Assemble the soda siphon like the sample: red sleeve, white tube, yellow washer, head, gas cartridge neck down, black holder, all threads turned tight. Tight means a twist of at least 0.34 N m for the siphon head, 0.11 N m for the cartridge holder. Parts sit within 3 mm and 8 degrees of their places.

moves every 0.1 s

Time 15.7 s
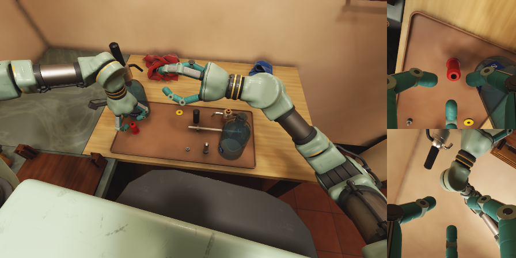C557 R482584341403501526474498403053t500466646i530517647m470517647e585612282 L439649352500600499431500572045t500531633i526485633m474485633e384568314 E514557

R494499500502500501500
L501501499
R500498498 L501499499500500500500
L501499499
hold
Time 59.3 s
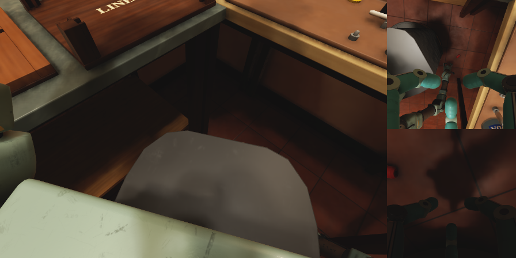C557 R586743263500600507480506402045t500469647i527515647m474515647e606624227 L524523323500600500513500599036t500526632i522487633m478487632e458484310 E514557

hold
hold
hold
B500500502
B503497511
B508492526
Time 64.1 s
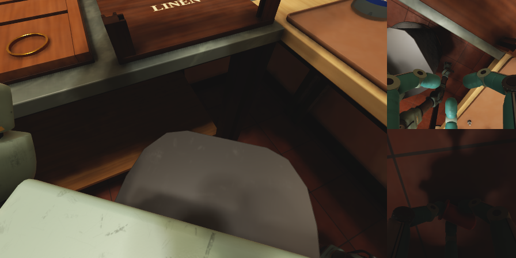C557 R587758262500600507478507403023t500481645i518509646m483509646e593633232 L524524323500600500513500599036t500526632i522487633m478487632e458484310 E514557

R500482499
R500482500
R500482499
R500483500
R499484500
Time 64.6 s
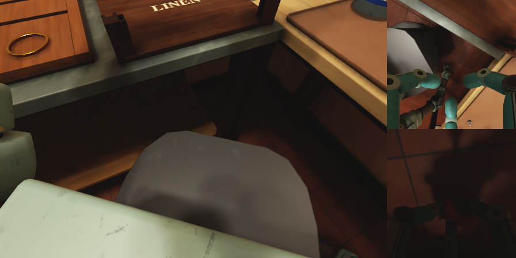C557 R587751262500600507478507403023t500481645i518509646m483509646e600629228 L524524323500600500513500599036t500526632i522487633m478487632e458484310 E514557

R500489500
Ri486495494
hold
R500498500
hold
hold
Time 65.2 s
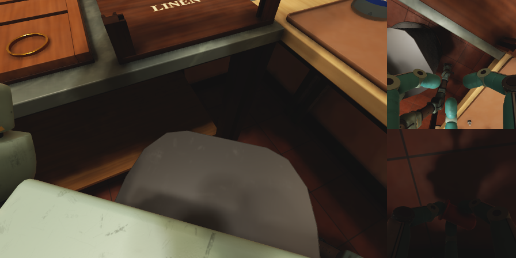C557 R587748261500600507478507403023t500481645i518510646m483509646e602627227 L524524323500600500513500599036t500526632i522487633m478487632e458484310 E514557

B500500496
B498501486
B496502471
B495503456
B494504444
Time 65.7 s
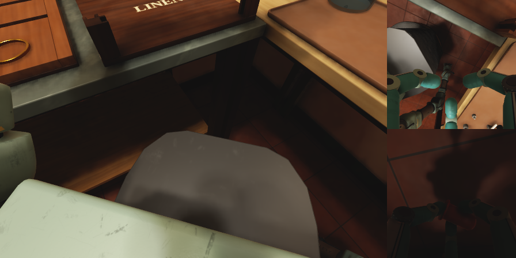C557 R587748262500600507478507403023t500481645i518510646m483509646e602627227 L524524323500600500513500599036t500526632i522487633m478487632e458484310 E514557

B493505435
B492506429
Rm513495494 B491506427
B492505430
B493505435
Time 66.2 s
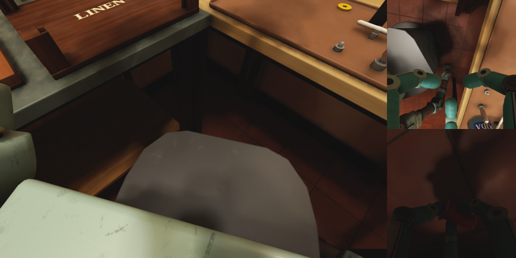C557 R587748262500600507478507403023t500481645i518510646m483509646e603627230 L524523323500600500513500599036t500526632i522487633m478487632e456484310 E514557

B494504444
B494503455
B496502469
Ri485495493 B498501484
hold
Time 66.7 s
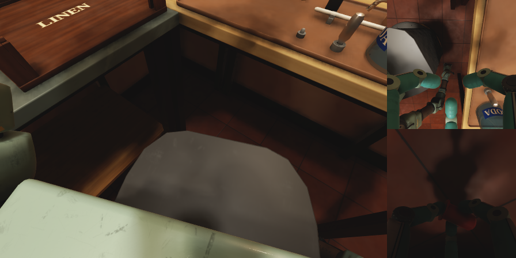C557 R587748262500600507478507403023t500482645i518510646m483509646e602627227 L524524323500600500513500599036t500526632i522487633m478487632e458484311 E514557

hold
hold
hold
R500498500
R500495500m514495494e500497501 L499496499e501497501
R500490500e500492501 L499491499e501493501
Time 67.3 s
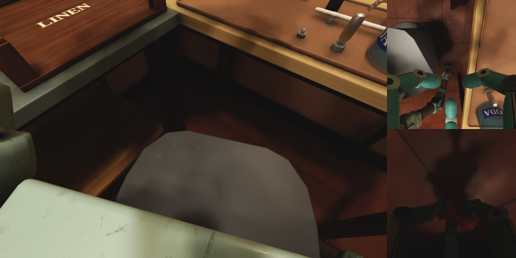C557 R587748262500600507478507403023t500482645i518510646m483510646e602627227 L524524323500600500513500599036t500526632i522487633m478487632e458484310 E514557

R500484500e499486501 L499484499e501486501
R500478500e499480501 L499478499e501480501
R500472500e501475500 L499472500e502475500
R500467499e504471498 L498467500e503472497
R500467499e504471498 L498467499e503472497
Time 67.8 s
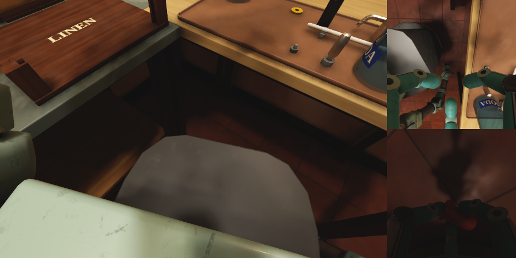C557 R587746262500600507478507403023t500482645i518510646m482510646e603628226 L524522323500600500513500599036t500526632i522487633m478487632e458485310 E514557

R499469499e503472499 L498470499e502473498
R499473500e500474501 L499473499e501475501
R500473500e499474501 L499474499e501475501
R500472500e499474501 L499473499e502474501
R500472500e499473501 L499473499e501474501
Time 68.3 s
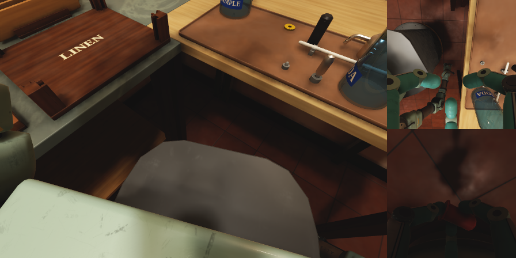C557 R587746262500600507478507403023t500482645i518510646m482510646e604628226 L524522323500600500513500599036t500526632i522487633m478487632e458485309 E514557

R500472499t500506498m515496494e499473501 L499472499e501474501
R500471500e500473501 L499471499e501474501
R500472500e499473501 L498472499e501474501
R500472500e499473501 L498472499e501474501
R500472500e499473501 L498473499e501474501
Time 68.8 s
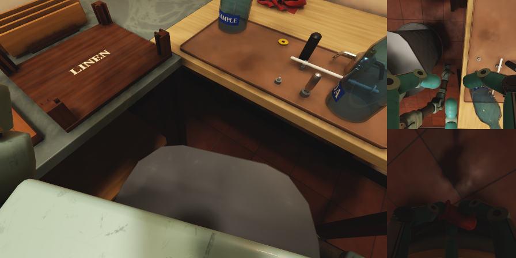C557 R587746262500600507478507403024t500482645i518510646m483510646e604628226 L524522323500600500513500599036t500526632i522487633m478487632e458485309 E514557

R499472500e499473501 L499473499e501474501
R499471500e500473501 L499472499e502474500
R499472500e500474501 L499473499e502474501
R500473500e500474501 L498473499e501475501
R500473499e500474501 L498473499e501475501
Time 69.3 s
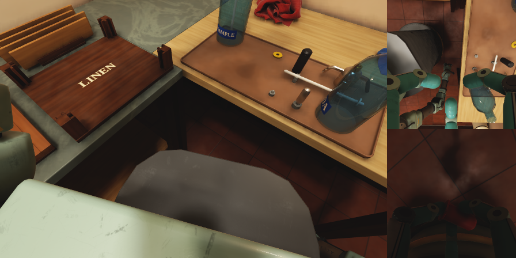C557 R587746262500600507478507403024t500482645i518510646m483510646e604627226 L524522323500600500513500599036t500526632i522487633m478487632e458485309 E514557

R500473499e499474501 L498473500e501475501
R500474500e498475502 L499475500e501475502
R500478500e495477503 L499478499e500477504
R499483500e494482504 L499484499e500482505
R499489500 L498490499
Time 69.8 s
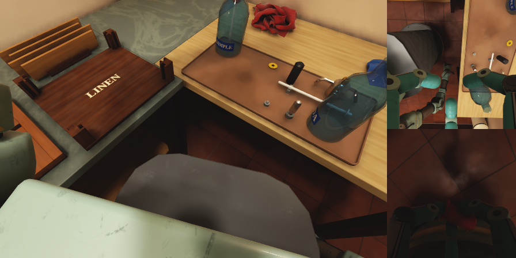C557 R587748262500600507478507403024t500482645i518510646m483510646e603628226 L524524323500600500513500599036t500526632i522487633m478487632e458485310 E514557

hold
hold
Ri484495493m515495493
hold
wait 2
R499497499 L499496499
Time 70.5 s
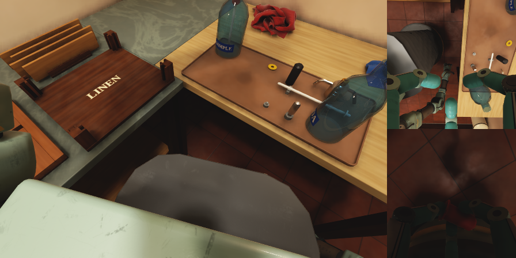C557 R587748262500600507478507403024t500482645i518511646m483510646e602627226 L524524323500600500513500599036t500526632i522487633m478487632e457484310 E514557

R499493499e499494501 L499492499e502495501
R499487499e499488501 L499487499e502489501
R500480500e499481501 L498481499e501482502
R500474500e500477501 L498475499e501477500
R499469500e503472499 L498470499e502473499
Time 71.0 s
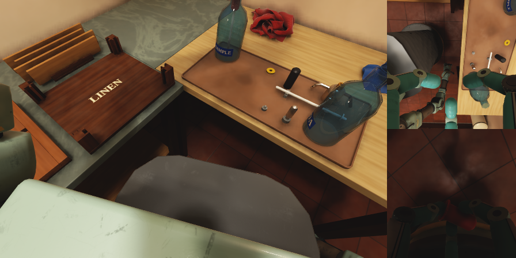C557 R587747261500600507478507403024t500482645i518511646m483510646e602627226 L524523323500600500513500599036t500526632i522487633m478487632e457484310 E514557

R499467499e504471499 L499467499e503472498
R499468500e503471499 L499468499e503472498
R500470500e502472500 L498470499e502473499
R500473500e500474501 L498473499e501475501
R500473499e500474501 L498474499e501476501
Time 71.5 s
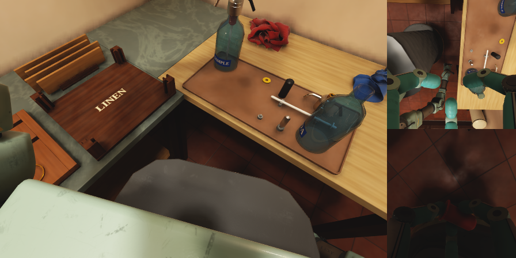C557 R587746261500600507478507403024t500482645i518511646m483510646e604626226 L524522323500600500513500599036t500526632i522487633m478487632e458483309 E514557

R500474500e499475501 L498475499e501476502
R500472500e500474501 L498473499e502475501
R500473500e499474501 L499474499e502475501
R499472499e500474501 L499473499e502474501
R499472499e500473501 L499472499e502474500
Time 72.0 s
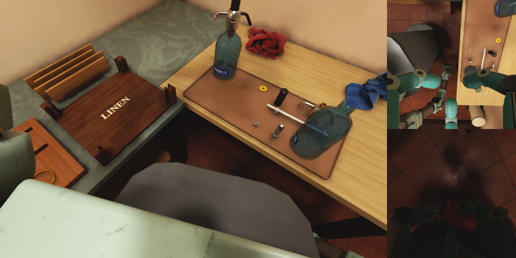C557 R587746262500600507478507403024t500482645i518511646m483510646e604626226 L524522323500600500513500599036t500526632i522487633m478487632e458484309 E514557

R499473499e499474502 L498473499e501475501
R500473500e499474502 L498473499e501475501
R499473500e499474502 L498473499e501475501
R499471500e500473501 L498472499e502474500
R499471500e500473501 L498472499e502474500
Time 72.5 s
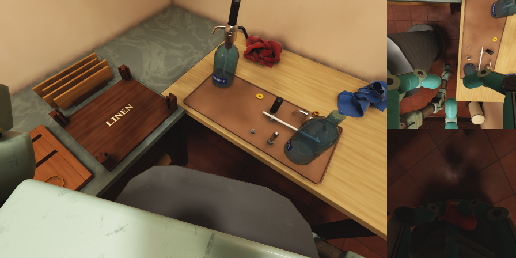C557 R587746261500600507478507403024t500482645i518511646m483510646e604626226 L524522323500600500513500599036t500526632i522487633m478487632e458484309 E514557

R500472499e500473501 L498472498e502474501
R499473499e499474501 L498473498e502475502
R499473499e499474501 L498473499e502475502
R499474500e497475502 L498476499e501476503
R500479500e494477504 L498480499e500477505
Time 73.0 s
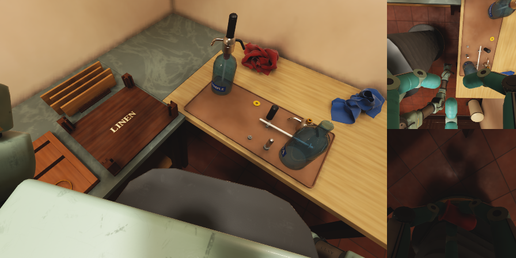C557 R587746261500600507478507403024t500482645i518511646m483510646e603626226 L524522323500600500513500599036t500526632i522487633m478487632e458484309 E514557

R499485500e494484504 L499486499e500484504
hold
hold
L498498499
R500497499
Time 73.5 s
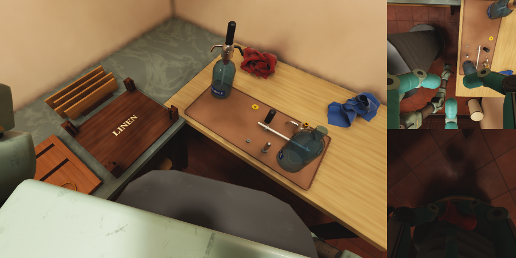C557 R587748261500600507478507403024t500482645i518511646m483510646e602628226 L524524323500600500513500599036t500526632i522487633m478487632e457485310 E514557

hold
hold
hold
B501500496
B504500485
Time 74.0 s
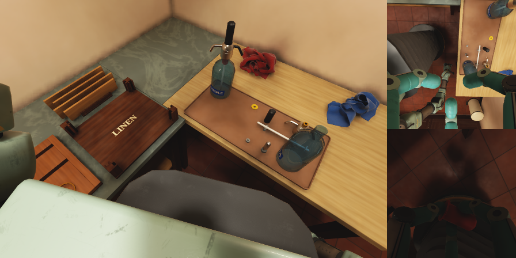C557 R587748262500600507478507403024t500482645i518511646m483510646e602627227 L524524323500600500513500599036t500526632i522487633m478487632e457484310 E514557

B508500470
B512500456
Rt500505498i484496493m516495493 B515499445
B517499436
B519498429
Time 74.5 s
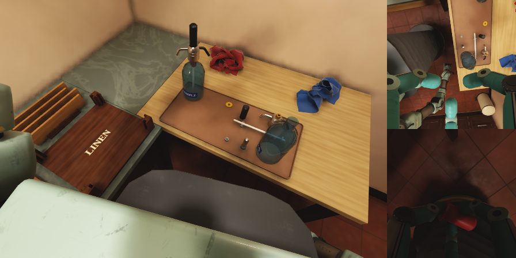C557 R587748261500600507478507403024t500482645i518511646m483510646e602627228 L524524324500600500513500599036t500526632i522487633m478487632e455484308 E514557

B520498426
Rm515496493 B520499426
B518499429
B517499435
B515499444
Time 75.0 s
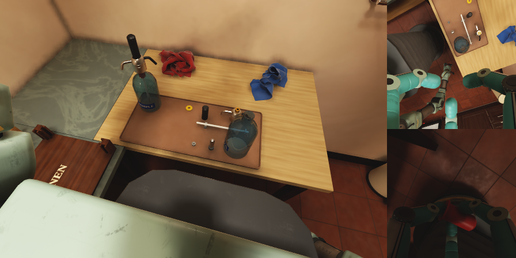C557 R587748261500600507478507403024t500482645i518511646m482510646e602627226 L524524323500600500513500599036t500526632i522487633m478487632e457484309 E514557

B512499456
B508499469
B504500484
R499498499
hold
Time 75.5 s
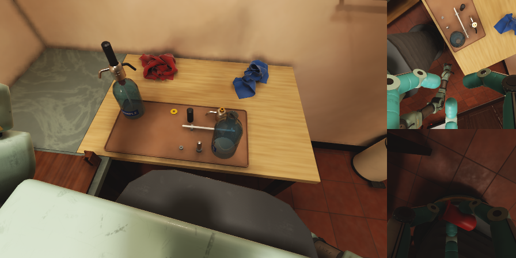C557 R587748261500600507478507403024t500482645i518511646m482510646e602627226 L523523323500600500513500599036t500526632i522487633m478487632e457484309 E514557

hold
hold
hold
hold
hold
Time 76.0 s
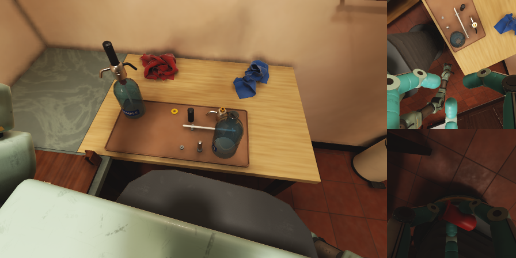C557 R587748261500600507478507403024t500482645i518511646m482510646e602627226 L524524323500600500513500599036t500526632i522487633m478487632e457484310 E514557

hold
hold
hold
hold
L499499499
R499496500i485495493 L498501499
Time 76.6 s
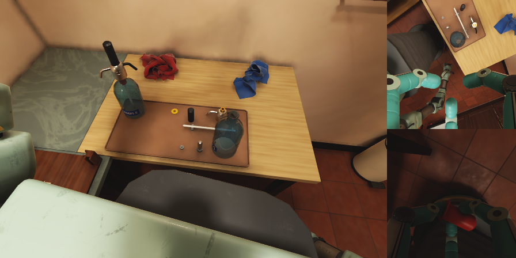C557 R587748261500600507478507403024t500482645i518511646m482510646e602627226 L524524323500600500513500599036t500526632i522487633m478487632e457484310 E514557

R499485500 L497507501
R499470500501499501500m516496493 L495515504
R499453499502497505500 L493526507499500500500
R498441499504494510500 L492533511
R494433499506491516500 L491539515
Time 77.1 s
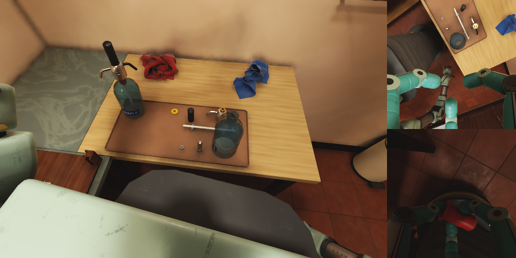C557 R587737262497600509479508402024t500482645i518511646m483510646e612619222 L523530325499600500513500599036t500526632i522487633m478487632e455488315 E514557

R489430500509488520500t500504498e547447488 L490542518499500500500
R485431501511487523500e542446494 L489543520498500500500
R482436502512486524500 L488542521
R482445503511488522500 L488542522498500500500
R485456503510491519500e521463516 L488542523
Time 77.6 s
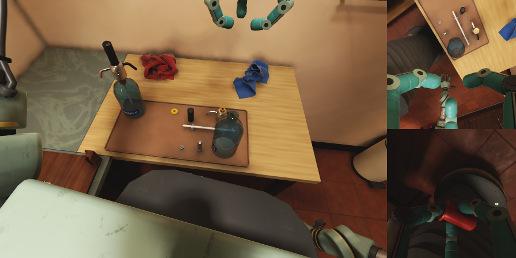C557 R580708262463591519495519402024t500482645i518511646m483510646e629598218 L519549334499600497513503599036t500526632i522487633m478487632e450499324 E514557

R489468502508493514500 L488543523498500500500
R492476502507495510500 L489543523
R492480502506496509500 L489544522498500500500
R490479502507496509500 L489544521498500500500
R487473502509494512500 L489544520498500500500
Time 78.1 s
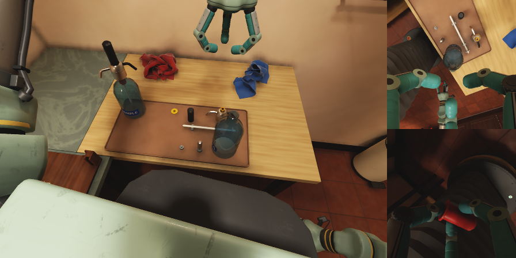C557 R576697263447581525499528404024t500481645i518511646m483510646e633590219 L515568344499600494513506599036t500526632i522487633m478487632e446511331 E514557

R484465504512492516500 L489545519498500500500
R480456507516490520500 L489546518498500500500
R475448510520489524500 L490547517
R472443513524488526500 L490547515498500500500
R471440516527489527500 L491547513498500500500
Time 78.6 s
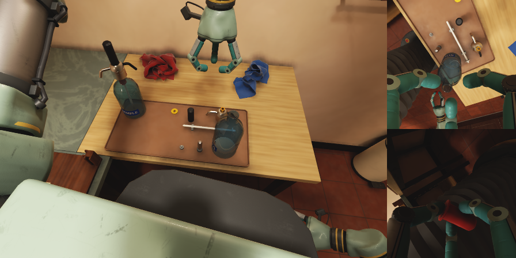C557 R567678267423556531501549413024t500481645i518511646m483510646e631591207 L511588352499600491513509599036t500526632i522487633m478487632e444524337 E514557

R469440518528490526500 L491548511498500500500
R468440520528491524500 L492549510498500500500
R467440521528493522500 L493549508498500500500
R467441523527494519500e489520507 L493549507
R467442525526496515500e491518510 L493549504498501500500
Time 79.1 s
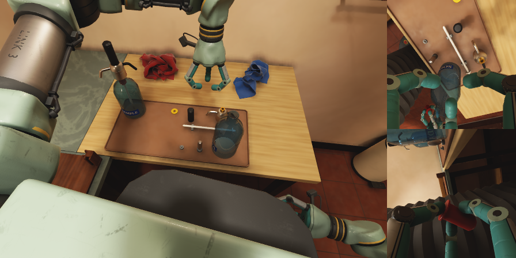C557 R554652276407514535489578439024t500482645i518511646m483510646e627598205 L508609357498599488513513598036t500526632i522487633m478487632e444538340 E514557

R468443528524497510500 L494549502
R468443530521499504500 L495550501498500500500
R469443532519500499500 L495550499
R470444535518500496500 L495550498499500500500
R472445538517500495500 L496550496499500500500
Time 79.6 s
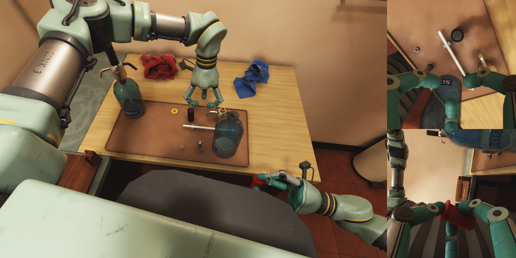C557 R541628289406498534485593465024t500482645i518511646m483510646e626602211 L506631357498599485513515598036t500526632i522487633m478487632e445552341 E514557

R474446541516501495500 L496549495499500500500
R475448543515501495500 L497548494499500500500
R477449546514501495500 L497544493499500500500
R479451549513501495500 L497540493
R483454553513501496500e495493560 L498531494
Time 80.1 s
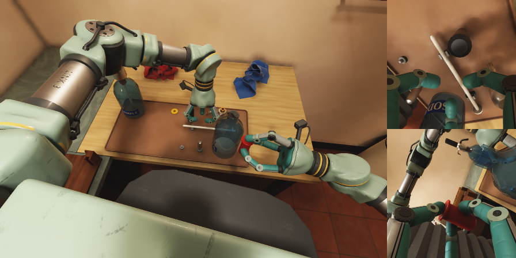C557 R532607308406498534493599486024t500482645i518511646m483510646e626603230 L505651355497598483513517598036t500526632i522487633m478487632e447565340 E514557

R486459555512501496500 L498523495
R490469554510500497500 L499513497
R493481550507500497500
R496500535505500498500
R498514519
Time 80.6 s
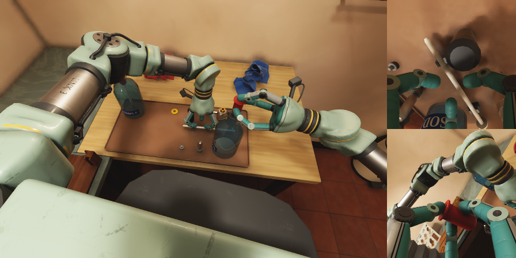C557 R528596330406498533497600500024t500482645i518511646m483510646e622601251 L505658354497598483513517598036t500526632i522487633m478487632e448569339 E514557

R499517506
R500510501501501500500
hold
hold
Rt500504499i484495493 L499499499
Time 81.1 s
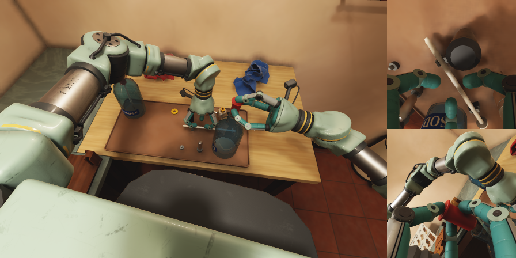C557 R528601332406497534497600501024t500482645i518511646m483510646e619604251 L505658354497599483513517598036t500526632i522487633m478487632e447569339 E514557

hold
Ri484496492
hold
R498498498 L500498498
Rm515496493
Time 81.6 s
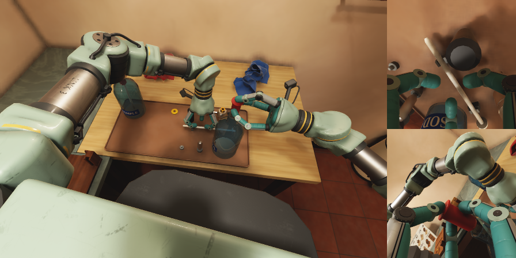C557 R528601332406497534497600501024t500481646i518511646m483510646e620604251 L505658354497599483513517598036t500526632i522487633m478487632e447569339 E514557

hold
hold
R500502498502500507500
R502506497504500515500
R503510497506500520500
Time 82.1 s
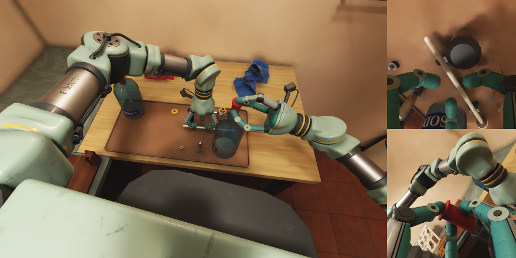C557 R529602331407487533488599504024t500481646i518511645m483510646e617608249 L506658354497599483513517598036t500526632i522487633m478487632e448569339 E514557

R504509497507500520500
R503507498505500514500
R501504498
R500502499501500503500
R500500499
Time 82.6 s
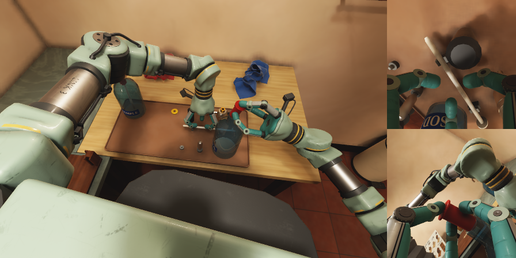C557 R530604331410471532473596509024t500481646i518511645m483510646e608619245 L506658354497599483513517598036t500526632i522487633m478487632e448569339 E514557

R500500498500500499500
R500499498499500497500i485495493
R499499499498500494500
R498498500496500490500t500505498
R497497500496500487500m516495493
